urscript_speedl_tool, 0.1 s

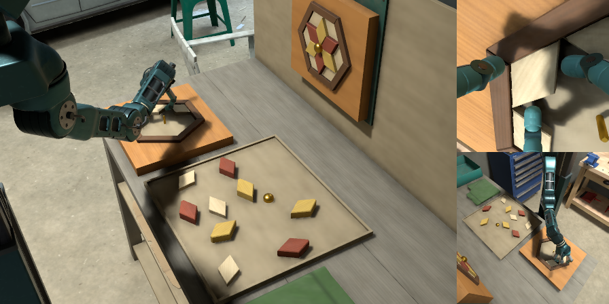R -311 1044 1597, -14 95 28, 42 31 -86, 60, tips 0 -38 152, 33 19 152, -33 19 152. Base. Camera 1098, -4 62 78, 100 6 0

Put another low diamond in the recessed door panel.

speedl(in_tool([0.000, -0.016, -0.046, 0.00, 0.00, 0.00]), a=5)
rq_move(153)
set_thumb([0.000, 0.000, 0.000])
set_index([0.012, 0.005, 0.001])
set_middle([0.000, 0.000, 0.000])
set_base([0.000, 0.000, 0.00])
